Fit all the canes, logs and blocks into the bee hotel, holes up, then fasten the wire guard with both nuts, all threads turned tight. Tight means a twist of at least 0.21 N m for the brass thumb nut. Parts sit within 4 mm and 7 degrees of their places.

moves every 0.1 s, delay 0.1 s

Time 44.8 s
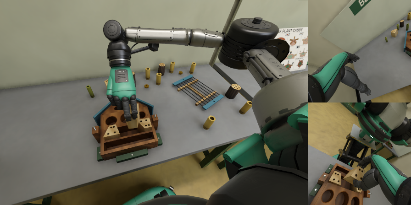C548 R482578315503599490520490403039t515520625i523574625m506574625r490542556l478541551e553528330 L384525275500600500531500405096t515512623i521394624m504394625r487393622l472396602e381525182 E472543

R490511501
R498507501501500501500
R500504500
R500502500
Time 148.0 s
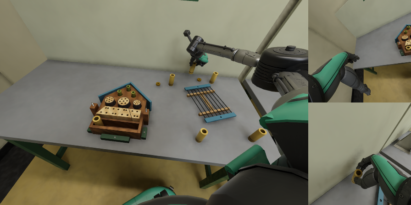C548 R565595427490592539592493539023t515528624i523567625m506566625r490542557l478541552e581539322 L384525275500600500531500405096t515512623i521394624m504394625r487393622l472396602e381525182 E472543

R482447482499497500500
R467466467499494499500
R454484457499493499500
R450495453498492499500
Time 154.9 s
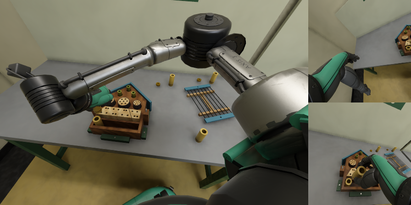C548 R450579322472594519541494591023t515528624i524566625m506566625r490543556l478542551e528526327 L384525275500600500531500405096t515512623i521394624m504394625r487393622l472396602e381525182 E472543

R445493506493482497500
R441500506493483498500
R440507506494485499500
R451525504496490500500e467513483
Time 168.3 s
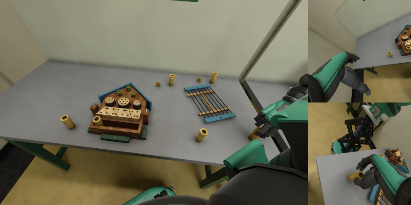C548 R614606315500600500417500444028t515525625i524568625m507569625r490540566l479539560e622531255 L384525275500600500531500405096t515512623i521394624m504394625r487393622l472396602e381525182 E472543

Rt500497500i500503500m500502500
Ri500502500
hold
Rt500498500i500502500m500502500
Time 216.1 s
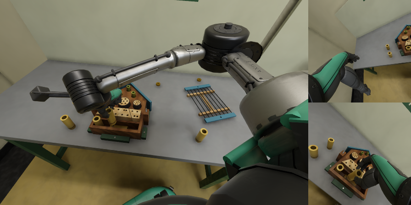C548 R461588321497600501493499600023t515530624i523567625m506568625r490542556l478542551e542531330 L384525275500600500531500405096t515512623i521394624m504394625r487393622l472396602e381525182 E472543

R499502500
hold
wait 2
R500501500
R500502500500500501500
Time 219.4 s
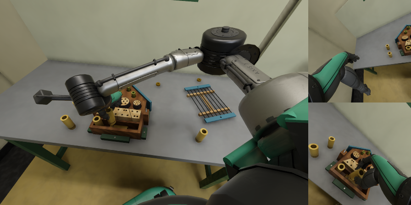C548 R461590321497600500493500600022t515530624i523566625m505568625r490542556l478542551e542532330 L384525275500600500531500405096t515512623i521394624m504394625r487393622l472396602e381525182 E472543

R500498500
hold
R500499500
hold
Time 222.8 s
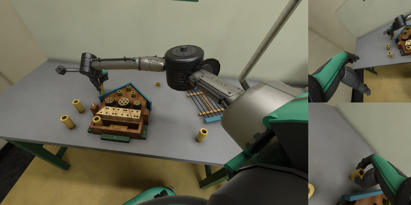C548 R433607375498600502476497597022t515530624i523566625m506568625r490543556l478542551e520542324 L384525275500600500531500405096t515512623i521394624m504394625r487393622l472396602e381525182 E472543

R500503500t502511497m500494498
R501502500
hold
hold
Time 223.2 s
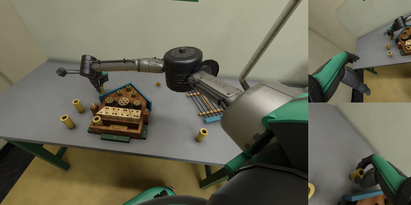C548 R433609374498600502476497597022t515529624i523566625m506568625r490543556l478542551e520543323 L384525275500600500531500405096t515512623i521394624m504394625r487393622l472396602e381525182 E472543

hold
Rt500506498i499498499m500497499
Rt499500500i500499500m500499500
Rt500499500i500501500m500501500
Rt500499500i500502500m500502500
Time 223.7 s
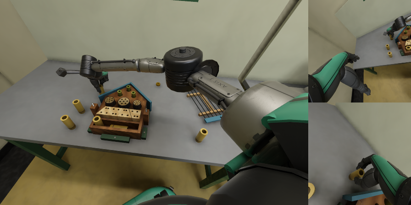C548 R433609374498600502476497597024t515528624i523567625m506568625r490543556l478542551e520543323 L384525275500600500531500405096t515512623i521394624m504394625r487393622l472396602e381525182 E472543

Rt500498500i500503500m500503500
Rt500498500i500503500m500503500
Rt500490500i500508500m500508500r500499502l500499503
Rt500488500i500510500m500510500r500498506
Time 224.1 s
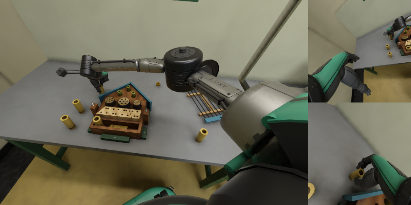C548 R433609374498600502476497597030t515526624i523570625m506572625r490543556l478542551e520543323 L384525275500600500531500405096t515512623i521394624m504394625r487393622l472396602e381525182 E472543

Rm500507500r500499505l501498506
Rt500494500l500499503
Ri500502500r500500502l500500503
Rr500500502l500500502
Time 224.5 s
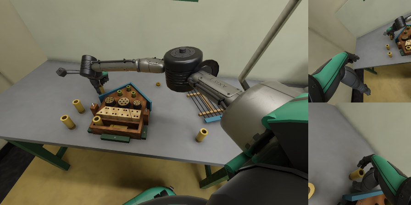C548 R433609374498600502476497597051t515514624i523579625m506580625r490541562l478540556e520543323 L384525275500600500531500405096t515512623i521394624m504394625r487393622l472396602e381525182 E472543

Rr500500502
Rr500500502
Rl501500501
Rr500500502
Rr500499501
R500496500r500499501l500499501
R500489500
R500476500
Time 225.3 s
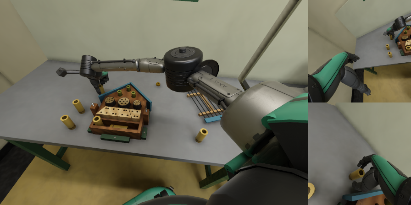C548 R433608374498600502476497597052t515514624i523580625m506580625r490541566l479539559e520543323 L384525275500600500531500405096t515512623i521394624m504394625r487393622l472396602e381525182 E472543

R501462499e504480505
R501456498499500499500
R501458500498500498500
R500467500
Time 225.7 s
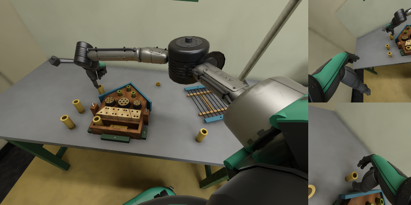C548 R433595374498600502476497597052t515514624i523580625m506580625r490540566l478539560e522536325 L384525275500600500531500405096t515512623i521394624m504394625r487393622l472396602e381525182 E472543

R499477500499499499500
R500488499499499499500
hold
hold
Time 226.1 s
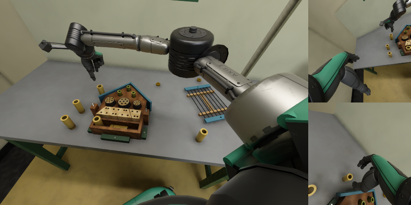C548 R433585374500600500476500597052t515514624i523580625m506580625r490540566l478539560e521532325 L384525275500600500531500405096t515512623i521394624m504394625r487393622l472396602e381525182 E472543

R500500500
hold
R504500498500499500500m500499500
R511500494500497500500t500505500i500498500m500498500l500500499
R524500489500493500500t500502500l501500500
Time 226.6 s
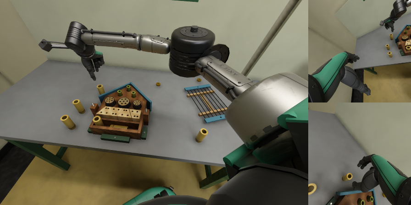C548 R434585374500600500475500597051t515514624i523580625m506580625r490540566l478539560e522532325 L384525275500600500531500405096t515512623i521394624m504394625r487393622l472396602e381525182 E472543

R540500481500488500500t500502500i500499500m500499500e554495514
R552501475500483500500t500506500i500497500m500497500r500500499l500501499e571495511
R560502470500478500500t500501500i501500500m500499500r500500501l500501500e580497504
R562501468500475500500t500505500i500497500m500498500r500500499
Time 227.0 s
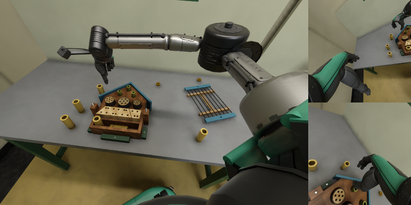C548 R450586365500600501457499590044t515519624i523577625m506577625r490540565l479539559e542530330 L384525275500600500531500405096t515512623i521394624m504394625r487393622l472396602e381525182 E472543

R563502467499474499500t500498500i500499500r500500501l500500501
R562502468499473499500
R562502469499471500500
R562502468499470500500
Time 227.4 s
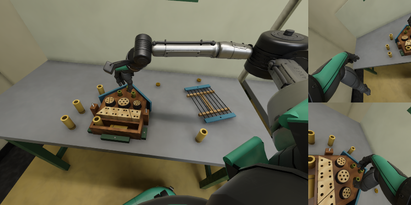C547 R475586352500600501427499569043t515518624i524576625m506576625r490540566l479539560e574531326 L384525275500600500531500405096t515512623i521394624m504394625r487393622l472396602e381525182 E472543

R563502468499470499500
R563502468499470499500
R563502468499469499500
R562502468499470500500
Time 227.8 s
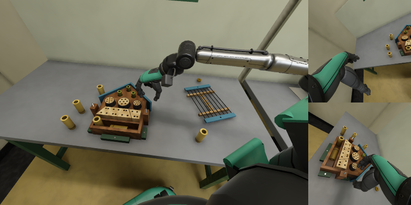C547 R501587339500600501406500534044t515517624i524576625m506576625r490540566l479539560e601532308 L384525275500600500531500405096t515512623i521394624m504394625r487393622l472396602e381525182 E472543

R562502469500471500500e535500445
R562502469500472500500e529503444
R562503468499473499500e522505445
R561503468499474499500
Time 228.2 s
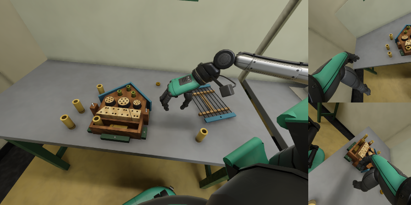C548 R526588327500600501400500494044t515517624i524576625m506576625r490540566l479539560e616532285 L384525275500600500531500405096t515512623i521394624m504394625r487393622l472396602e381525182 E472543

R561506469498476499500
R554510473499481500500
R542517479499486500500
R527519487499491499500
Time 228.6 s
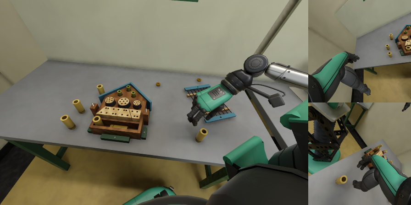C548 R548591315499600501406499465044t515517624i524576625m506576625r490540566l479539560e621533264 L384525275500600500531500405096t515512623i521394624m504394625r487393622l472396602e381525182 E472543

R513516494
R504510499
R501506500
R501503500
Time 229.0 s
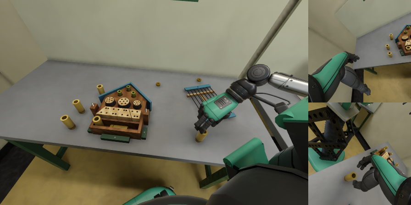C548 R553597312500600500408500460044t515517624i524576625m506576625r490540566l479539560e622532260 L384525275500600500531500405096t515512623i521394624m504394625r487393622l472396602e381525182 E472543

hold
hold
R500500500
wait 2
R500505500500499500500t500502500i500499500e500505501
R501511500t500506500i500497500m500497500r500500498l500500499e499504504
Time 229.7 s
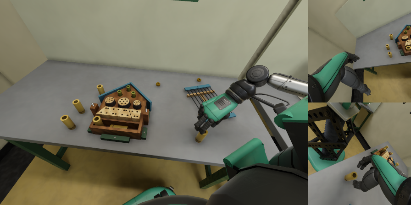C548 R553597312500600500408500460044t515517624i524576625m506576625r490540566l479539560e622532260 L384525275500600500531500405096t515512623i521394624m504394625r487393622l472396602e381525182 E472543

R501515501500499500500t500504500i500496500m500496500r500500499l500499500
R500516500t500504500i500498500m500498500l500500499
R500512500t500501500i500499500m500499500r500500501l501500500
R500508500m500499500
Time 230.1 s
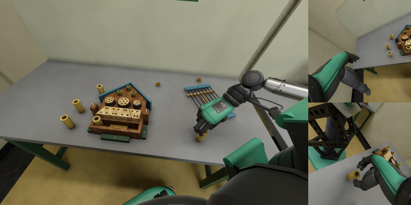C548 R553603313500600500409500459036t515522624i524573625m506573625r490540565l478539559e622533262 L384525275500600500531500405096t515512623i521394624m504394625r487393622l472396602e381525182 E472543

R500504500t500506499i500496499m500496499r500500499l500500499
Rt499500500i500500501m500500501r499500500l500500501
Rt500505499i500498500m500498500r500500499l500500499
Rt500499501r500500501l500500501
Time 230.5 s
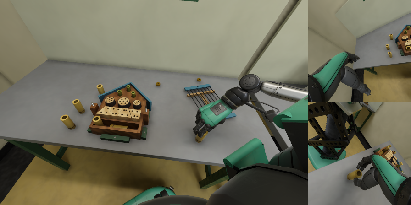C548 R553605312500600500409500459032t515525624i524572625m506571625r490540565l479539559e621532262 L384525275500600500531500405096t515512623i521394624m504394625r487393622l472396602e381525182 E472543

Rt500503501i500494500m500495500
Ri500496500
Rt500501500i500499500m500499500
Rt500506498i500499499m500498499r500500499l501500499
Rt501511497i499496499m500496498r500500497l501500497
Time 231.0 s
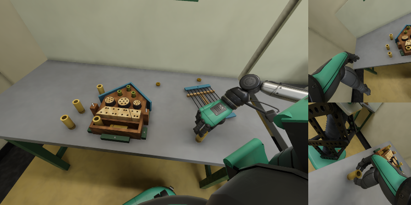C548 R553605312500600500409500459026t515526625i524567625m506568625r490540566l478539560e621532262 L384525275500600500531500405096t515512623i521394624m504394625r487393622l472396602e381525182 E472543

hold
Rt500508498m500495498r500500497l501500497
Rt500508498r500500497l501500498
Rt500509498i500495499l500500498
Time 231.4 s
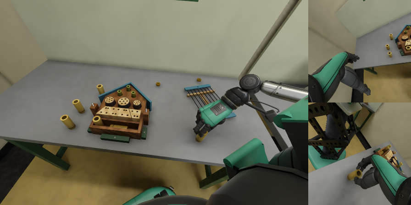C548 R553605312500600500409500459024t515529624i523567625m506567625r490540563l479539557e621532262 L384525275500600500531500405096t515512623i521394624m504394625r487393622l472396602e381525182 E472543

Rr500500497l500500498
Rm500495499l500500498
Rt501510498r500501497l500501498
Rt501511498i499495499m500494499l500501498
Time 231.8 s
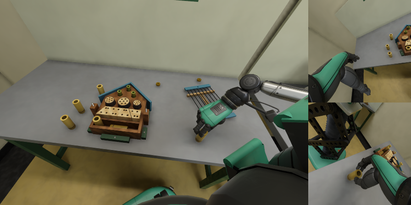C548 R553605312500600500409500459023t515528624i524566625m506567625r490540560l479539554e621532262 L384525275500600500531500405096t515512623i521394624m504394625r487393622l472396602e381525182 E472543

Rr500501498l500501498
R500499500t501510498
R500494500t501508498i499496499m499495498r499501499l500501499
R500485500t501507498i500497499m500496498
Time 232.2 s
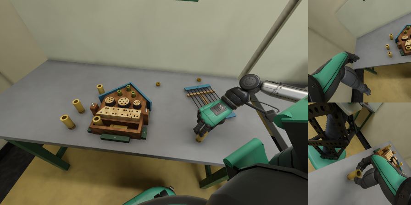C548 R553605312500600500409500459023t515529624i524566625m507567625r490541557l479541552e621532262 L384525275500600500531500405096t515512623i521394624m504394625r487393622l472396602e381525182 E472543

R500469500t500506499m500497499r499502499
R500455500t500505498i500498499r500501500l500500501
R496445503500503500500t500507498i499497499e500505494
R490443510499508500500
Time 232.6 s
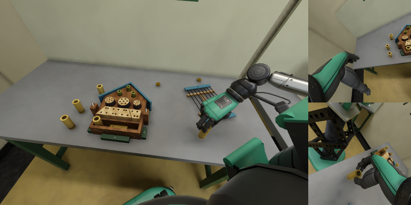C548 R553594313500600500409500459024t515528624i524567625m506567625r490542557l478541551e622532259 L384525275500600500531500405096t515512623i521394624m504394625r487393622l472396602e381525182 E472543

R477456524499515500500t501510498i499496499m500495498l501500500
R464474538499521500500t501513497i499494499m499493498
R456489547500526500500r500501499l500500499
R453496549500529501500
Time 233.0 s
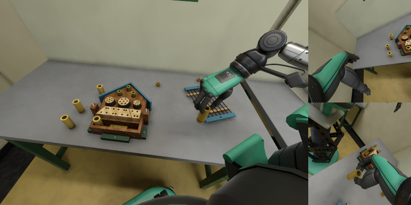C547 R545576321500600500403500477023t515529624i523567625m506567625r490542557l478541552e621532267 L384525275500600500531500405096t515512623i521394624m504394625r487393622l472396602e381525183 E472543

R452499546500530501500t501511497
R452499541501530501500t500510498i500495499m501495498
R449499533501531500500t500509498
R446500525501531501500t500508498i500496499m500496498
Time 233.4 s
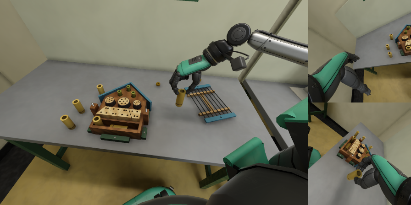C548 R527575339501600499401501517023t515529624i523567625m506567625r490543556l478541551e615530286 L384525275500600500531500405096t515512623i521394624m504394625r487393622l472396602e381525182 E472543

R442500513501530501500t500507498i499497499
R440500501501530501500t500506498m500497499e467500545
R440499488501531500500e458497547
R441499478502531500500t501509498m500496499
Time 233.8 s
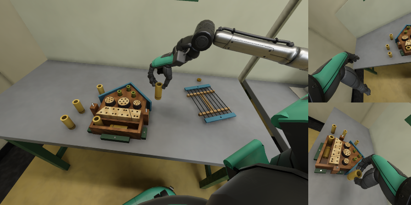C548 R504576345501600498417502556024t515528624i523566625m506567625r490543556l478541551e604531304 L384525275500600500531500405096t515512623i521394624m504394625r487393622l472396602e381525182 E472543

R443500469501530501500t501512497i500495499m500494498
R444500464501529501500t501513497i500494499
R446501463501527501500e418495536
R449503464500525500500e414495526
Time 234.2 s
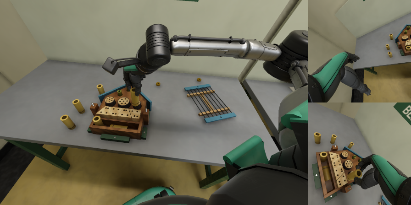C548 R482575334500600499447501585023t515529624i524566625m506567625r490543556l478541551e580530323 L384525275500600500531500405096t515512623i521394624m504394625r487393622l472396602e381525182 E472543

R458509470500520500500t501511497i499495498
R469515476500514500500t500509498i499495499m500495498
R483515487t500508498i499496499
R494511495
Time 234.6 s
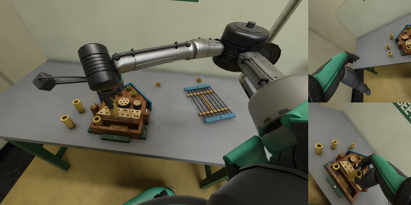C548 R464579322500600500474500596023t515529624i524566625m506567625r490543556l478541551e551530330 L384525275500600500531500405096t515512623i521394624m504394625r487393622l472396602e382525182 E472543

R500507499t501508498
R500504499m500496499
hold
hold
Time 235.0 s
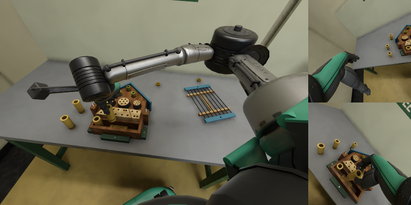C548 R462582321500600500475500597023t515528624i524566625m506567625r490543556l478541551e547532330 L384525275500600500531500405096t515512623i521394624m504394625r487393622l472396602e381525182 E472543

hold
hold
hold
R501501500501501500500
R501504501
